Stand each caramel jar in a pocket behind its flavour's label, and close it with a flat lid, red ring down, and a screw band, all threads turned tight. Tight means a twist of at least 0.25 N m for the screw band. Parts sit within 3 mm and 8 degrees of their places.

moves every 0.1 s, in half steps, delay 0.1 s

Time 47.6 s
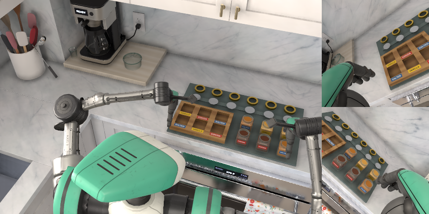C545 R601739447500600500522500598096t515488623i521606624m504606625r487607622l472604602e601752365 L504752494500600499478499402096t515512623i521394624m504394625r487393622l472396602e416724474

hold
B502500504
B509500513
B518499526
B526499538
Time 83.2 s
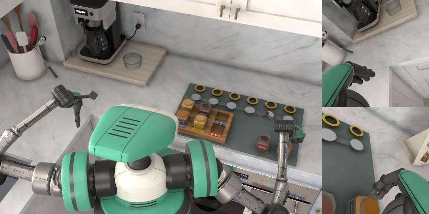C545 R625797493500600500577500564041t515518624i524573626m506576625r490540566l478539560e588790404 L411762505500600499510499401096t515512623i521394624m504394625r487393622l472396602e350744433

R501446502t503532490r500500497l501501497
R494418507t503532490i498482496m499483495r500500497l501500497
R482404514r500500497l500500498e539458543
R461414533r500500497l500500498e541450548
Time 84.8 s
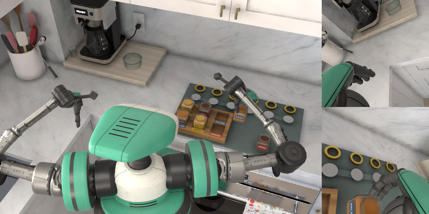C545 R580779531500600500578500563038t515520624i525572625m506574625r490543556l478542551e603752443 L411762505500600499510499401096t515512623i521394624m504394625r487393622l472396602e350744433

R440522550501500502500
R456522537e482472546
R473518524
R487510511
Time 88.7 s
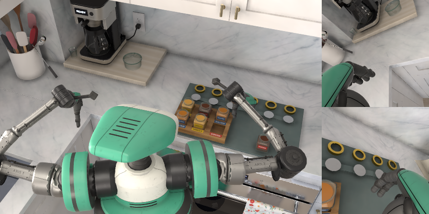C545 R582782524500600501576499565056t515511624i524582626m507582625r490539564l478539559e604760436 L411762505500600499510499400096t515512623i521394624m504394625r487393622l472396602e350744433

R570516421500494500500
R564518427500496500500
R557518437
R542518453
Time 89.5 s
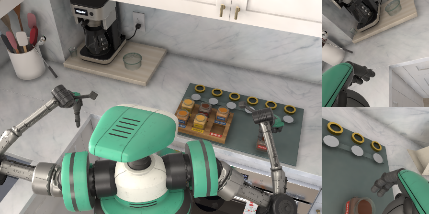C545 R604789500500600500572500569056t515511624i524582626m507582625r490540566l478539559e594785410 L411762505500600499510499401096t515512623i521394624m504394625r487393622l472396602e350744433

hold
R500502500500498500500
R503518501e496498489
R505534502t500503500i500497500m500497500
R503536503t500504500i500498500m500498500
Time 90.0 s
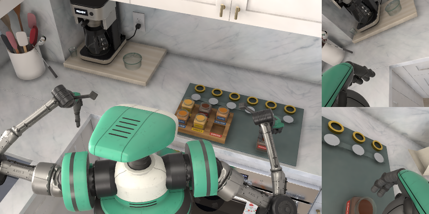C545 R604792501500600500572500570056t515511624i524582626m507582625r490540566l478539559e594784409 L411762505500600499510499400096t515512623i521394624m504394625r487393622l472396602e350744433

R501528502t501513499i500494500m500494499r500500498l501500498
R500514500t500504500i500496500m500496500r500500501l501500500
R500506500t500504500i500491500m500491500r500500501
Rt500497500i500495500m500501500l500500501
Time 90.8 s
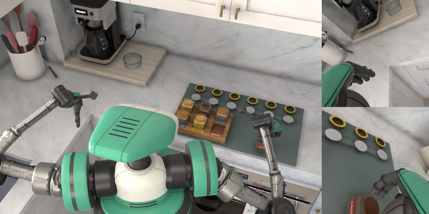C545 R605797501500600500572500569040t515520624i524574625m506575625r490540565l479539558e592786406 L411762505500600499510499401096t515512623i521394624m504394625r487393622l472396602e350744433

R472454516t503532489i498483496m500483495r500500497l501500498
R443446531t503532490i498482496r500500497l501501498
R418450543r500500497l500500498e542450567
R403462549r500500497l500500498e541436576
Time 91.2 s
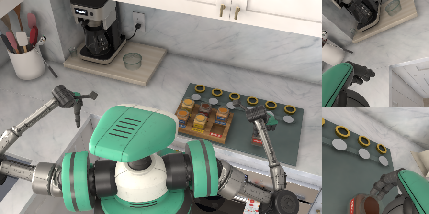C545 R596789505500600500572500569038t516521624i524574625m506575625r490540561l479540555e596782412 L411761505500600499510499401096t515512623i521394624m504394625r487393622l472396602e350744433

R398474551e537428582
R398482551t502531490i498484496m499485495r500501497l500501498e528418588
R401490550499500503500e518408590
R411494546t502530491i499485497l500501498
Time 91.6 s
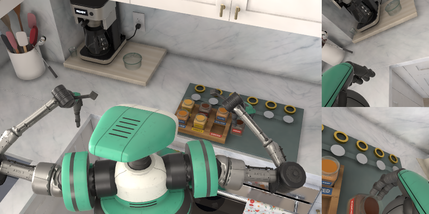C545 R575784515501600500572499569038t515521624i523574625m506574625r491540558l479540553e603768430 L411762505500600499510499401096t515512623i521394624m504394625r487393622l472396602e350744433

R421502540i499485497r499501499
R440508528m500485496l500501499
R458510519501500502500t503529491r499501499
R478506511m500486496r500502499
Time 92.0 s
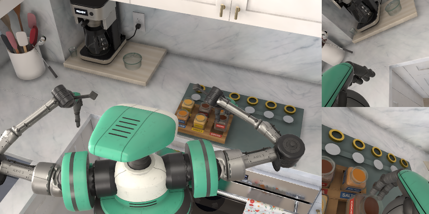C545 R560785523501600500572500569038t515521624i524574625m506574625r490541557l478541551e603750445 L411762505500600499510499401096t515512623i521394624m504394625r487393622l472396602e350744433

hold
Rt502528492i498486497
hold
R500498500t502527492
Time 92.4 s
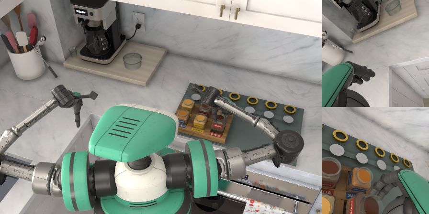C545 R558785524500600500572500569038t515521624i524574625m506574625r490543556l478542551e602747447 L411762505500600499510499401096t515512623i521394624m504394625r487393622l472396602e350744433

R499504498500504500500
R501512497499506498500
R501520497
R500524500t503527492
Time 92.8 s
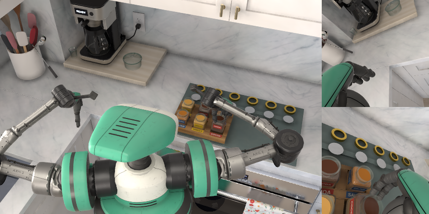C545 R558787524501600500574499567038t515521624i524574625m506574625r490543556l478542551e602747448 L411762505500600499510499401096t515512623i521394624m504394625r487393622l472396602e350744433

R500526500
R499524498
R499514498502502499500
hold
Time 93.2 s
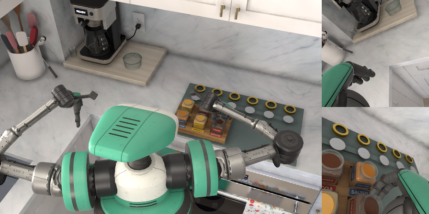C545 R559793524501600500574499567038t515521624i524574625m506574625r490543556l478542551e602748448 L411762505500600499510499401096t515512623i521394624m504394625r487393622l472396602e350744433

R500498500500500500500
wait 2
Rt501521495i498489498m500489497
Rt500507499i499496500m500496499
Rt500499500i500501500m500501500
Rt500499500
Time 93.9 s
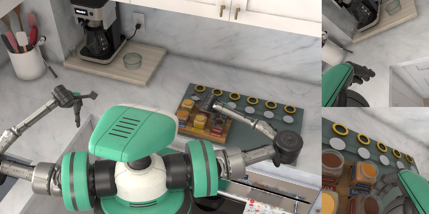C545 R558793524501600500575499567039t515520624i523574626m506575625r490543556l478542551e602748448 L411762505500600499510499401096t515512623i521394624m504394625r487393622l472396602e350744433

Rt500499500i500502500m500502500
Rt500499500i500502500m500502500
Rt500494500i500506500m500505500r500499501l500499501
Rt500492500i500506500m500506500r500499502
Rt500494500i500504500m500504500r500498506l501498505
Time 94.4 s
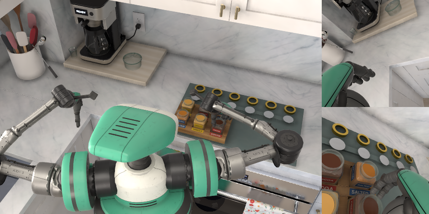C545 R558793524501600500575499567047t515516624i524578626m506578625r490543556l478541551e602748448 L411762505500600499510499401096t515512623i521394624m504394625r487393622l472396602e350744433

Rt500498500r500499504l501499504
R500494500t500502500i500499500m500499500r500497504l501498504
R499470503r500498503l501499503
R500446511500498500500r500499503
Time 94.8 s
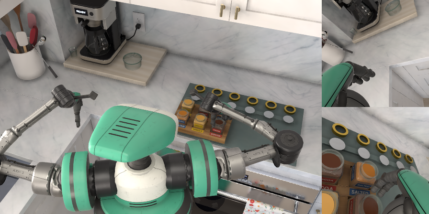C545 R558792524501600500575499567055t515511624i524582626m506582625r490540561l479539556e602748448 L411762505500600499510499401096t515512623i521394624m504394625r487393622l472396602e350744433

R502438542500490500500l500500502
R501448577500482500500r500501501e482458542
R501470601500474500500r500501501
R501496610500466500500r500501501l500501501
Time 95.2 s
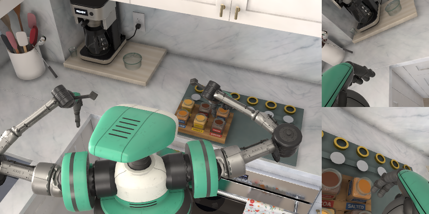C545 R558781532501600500570499571053t516513625i524581626m506581625r490539564l479538559e600741452 L411761505500600499510499401096t515512623i521394624m504394625r487393622l472396602e350744433

R503512611501462502500r500500501
R504524606503462501500r500500501
R503540600503464501500
R503554594503470501500e473502552
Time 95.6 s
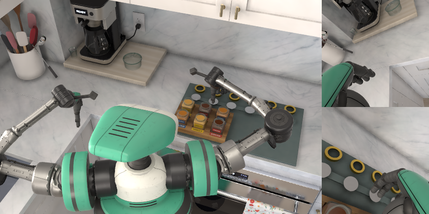C545 R558783557500600499547501588053t516513624i524581626m506581625r490540566l479539560e593734465 L411762505500600499510499401096t515512623i521394624m504394625r487393622l472396602e350744433

R502566577503478501500
R502572553503488501500
R502564527503494501500e484500524
R502548510
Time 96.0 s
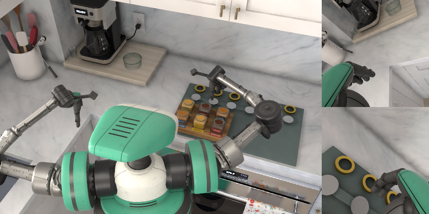C545 R558795571500600499535501594053t516513624i524581626m506581625r490540566l479539560e589735472 L411762505500600499510499401096t515512623i521394624m504394625r487393622l472396602e350744433

R501526502
hold
R500502500
hold
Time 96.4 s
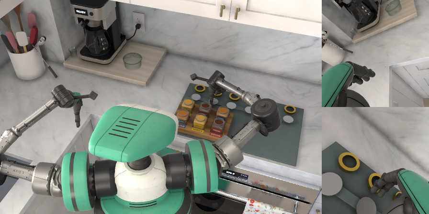C545 R558801573500600500534500594053t516513624i524581626m506581625r490540566l479539560e588735474 L411762505500600499510499401096t515512623i521394624m504394625r487393622l472396602e350744433

R502504499
R503516503e494496507
R507530506e489492511
R505532507e488494513
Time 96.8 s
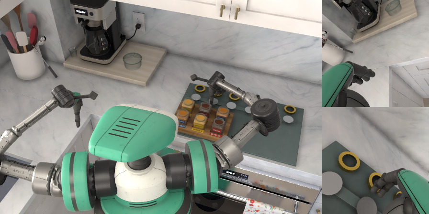C545 R558803573500600500534500594053t516513624i524581626m506581625r490540566l479539560e587735474 L411762505500600499510499401096t515512623i521394624m504394625r487393622l472396602e350744433

R503526501e496502506
R502514499
hold
R500500500
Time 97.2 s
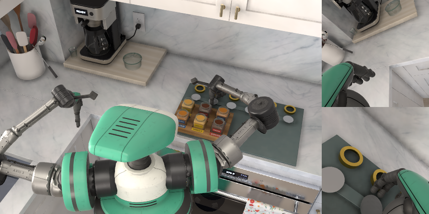C545 R559808574500600500534500594053t516513624i524581626m506581625r490540566l479539560e586734476 L411762505500600499510499401096t515512623i521394624m504394625r487393622l472396602e350744433

Rt499503500i500497500m500497500
Rt499505500i500495500m500495500
Ri500495500m500495500
Rt500504500i500494500m500495500
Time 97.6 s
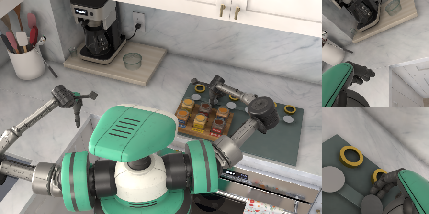C545 R559808574500600500534500594046t515516625i524577626m506577625r490540566l479539560e586734476 L411762505500600499510499401096t515512623i521394624m504394625r487393622l472396602e350744433

Rt500504500m500495500
Rt500501500i500499500m501500500
R500494500r500500499l500500499
R497470499
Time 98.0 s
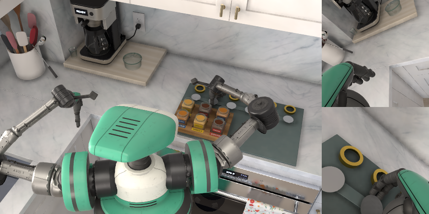C545 R559808574500600500534500594043t515517625i524575626m506575626r490540566l479539560e586734476 L411762505500600499510499401096t515512623i521394624m504394625r487393622l472396602e350744433

R493442494
R481416484
R467404472
R449410458499498498500
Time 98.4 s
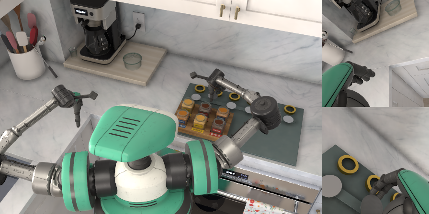C545 R556795571499600500534500594044t515517625i524575626m507576626r490540565l479539559e587731473 L411762505500600499510499401096t515512623i521394624m504394625r487393622l472396602e350744433

R433426445
R420450435r500500499l500500499
R414468429t501501500e500484489
R411488423498498501500
